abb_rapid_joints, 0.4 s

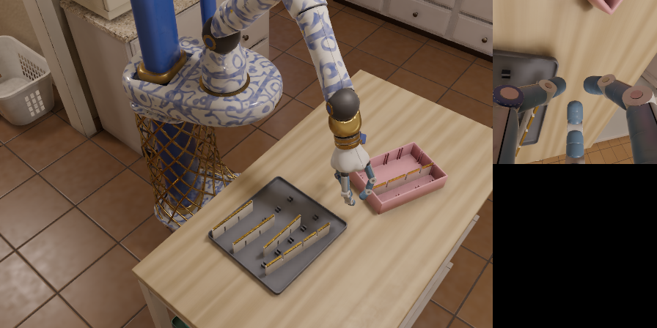R joints 15 36 -19 98 19 27 -10, 557 -291 112, 29 -21 -93, 77 -52 36, 22, tips 0 -19 146, 17 9 147, -16 10 146. Torso joints 573. Base. Camera 641 -1093 1085, -29 61 -74, 91 40 -2
MoveAbsJ [15.0,36.3,-19.3,97.8,19.1,27.3,-10.1], vmax, fine, tool0;
g_MoveTo 22.2;
Set_thumb [0.0,-19.1,146.3];
Set_index [16.8,9.3,146.8];
Set_middle [-16.4,9.6,146.4];
Set_torso [572.8];
Set_base [0.0,0.0,0.0];

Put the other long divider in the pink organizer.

MoveAbsJ [18.4,40.2,-24.8,91.7,11.7,33.5,-14.3], vmax, fine, tool0;
g_MoveTo 22.0;
Set_thumb [0.0,-19.4,146.0];
Set_index [16.8,9.2,146.9];
Set_middle [-16.0,9.9,146.4];
Set_base [0.1,0.2,0.0];
